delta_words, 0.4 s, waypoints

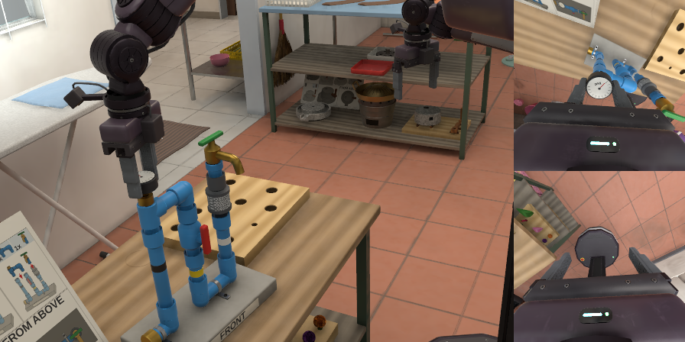R 367 574 1534, 0 100 0, 86 0 51, 110. L -220 448 872, 0 100 0, 31 0 95, 46. Base. Camera 1588, -4 45 89, 100 8 0

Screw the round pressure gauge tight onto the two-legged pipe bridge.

R right 0 L down 2 away 1 cw 27 close 10 B500500500
